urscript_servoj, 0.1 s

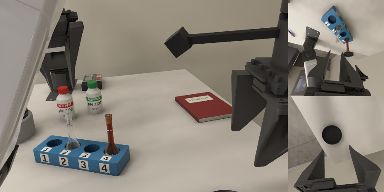R joints 0 28 71 83 88 3, 400 -292 939, -4 3 -100, 6 100 3, 75. L joints 79 13 86 50 96 7, 150 -107 967, 19 -47 -86, 94 34 2, 32. Camera 256 -577 1114, 7 93 -36, 99 -9 -5
servoj([-0.0009, 0.4803, 1.2429, 1.4560, 1.5383, 0.0570]) # right
rq_move(0) # right
servoj([1.3803, 0.2315, 1.5087, 0.8759, 1.6690, 0.1220]) # left
rq_move(145) # left

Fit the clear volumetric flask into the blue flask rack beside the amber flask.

servoj([1.3843, 0.2005, 1.4664, 0.9415, 1.6697, 0.1272]) # left
